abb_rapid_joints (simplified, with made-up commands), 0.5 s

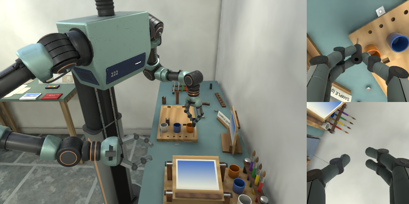R joints -55 62 135 -156 -12 159, 344 -182 311, 70 69 -19, -23 47 85, 26, tips 0 -22 146, 12 21 147, -12 21 147. L joints -27 25 131 22 -99 13, 280 295 140, 4 0 -100, -100 5 -4, 8, tips 0 13 145, 12 -11 147, -12 -11 147. Torso joints 865. Base. Camera 678 -563 767, -54 69 -48, 81 58 -6
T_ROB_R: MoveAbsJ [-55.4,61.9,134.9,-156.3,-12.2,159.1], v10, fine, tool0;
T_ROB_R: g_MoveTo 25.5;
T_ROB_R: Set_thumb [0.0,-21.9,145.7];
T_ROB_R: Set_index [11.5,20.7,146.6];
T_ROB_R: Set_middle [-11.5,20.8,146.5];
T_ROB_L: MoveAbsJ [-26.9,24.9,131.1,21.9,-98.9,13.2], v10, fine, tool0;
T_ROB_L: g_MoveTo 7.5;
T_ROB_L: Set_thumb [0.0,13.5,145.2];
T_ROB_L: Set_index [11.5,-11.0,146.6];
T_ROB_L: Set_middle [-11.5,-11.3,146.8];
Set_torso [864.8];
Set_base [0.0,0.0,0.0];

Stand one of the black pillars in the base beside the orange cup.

T_ROB_R: MoveAbsJ [-55.4,61.9,134.9,-156.2,-12.2,159.0], v10, fine, tool0;
T_ROB_R: g_MoveTo 25.9;
T_ROB_R: Set_thumb [0.0,-22.0,146.0];
T_ROB_R: Set_index [11.5,21.0,146.7];
T_ROB_R: Set_middle [-11.5,21.1,146.6];
T_ROB_L: MoveAbsJ [-26.2,23.4,129.2,20.8,-98.7,11.6], v20, fine, tool0;
T_ROB_L: g_MoveTo 0.0;
T_ROB_L: Set_thumb [0.0,3.3,141.1];
T_ROB_L: Set_index [11.5,-3.1,143.6];
T_ROB_L: Set_middle [-11.5,-2.4,143.1];
